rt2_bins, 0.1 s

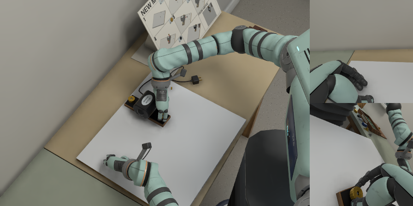R 452 -242 47, 1 1 -100, -6 100 1, 8, tips 8 25 105, 18 55 106, 6 37 63. L 586 -67 33, 6 -62 -78, -100 -8 -2, 20, tips 12 -23 104, 17 -55 105, 3 -56 105. Base. Camera 393 618 1336, 6 -58 -82, -99 -10 0

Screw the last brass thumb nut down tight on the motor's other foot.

0 128 128 128 128 128 128 255 128 128 128 128 128 128 128 128 128 128 128 128 128 128 128 162 128 128 128 128 128 128 128 128 128 128 128 128
